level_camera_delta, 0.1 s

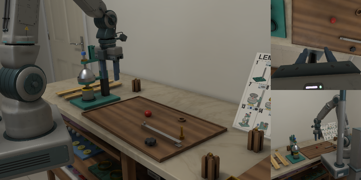R -117 290 1130, 0 100 1, 79 1 -61, 55. Camera 486, -2 30 95, 100 6 0

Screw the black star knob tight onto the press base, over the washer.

R526524455500495500500
